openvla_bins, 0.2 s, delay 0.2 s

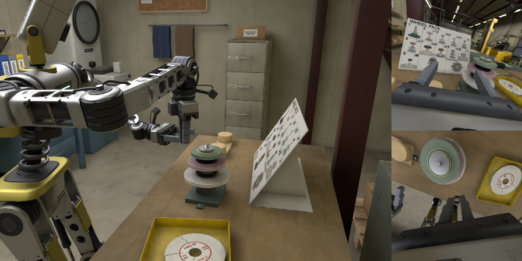R -34 23 927, 0 95 32, 36 30 -88, 18. L -36 18 1154, 91 8 -41, -41 29 -86, 86. Base. Camera 544, -1 -95 -32

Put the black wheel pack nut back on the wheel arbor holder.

148 128 143 129 121 126 0 128 128 128 128 128 128 198 128 128 128
